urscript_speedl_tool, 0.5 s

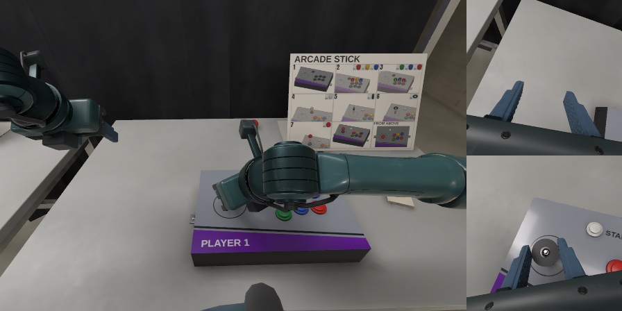R -5 343 297, -35 76 54, 84 0 54, 39. L -280 256 357, -8 79 61, 99 0 13, 60. Base. Camera 456, 0 65 76, 100 0 0

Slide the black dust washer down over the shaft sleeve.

speedl(in_tool([-0.011, -0.002, 0.018, 0.00, 0.00, 0.00]), a=5) # right
rq_move(188) # right
speedl(in_tool([0.000, 0.000, 0.000, 0.00, 0.00, 0.00]), a=5) # left
rq_move(116) # left
set_base([0.000, 0.000, 0.000])
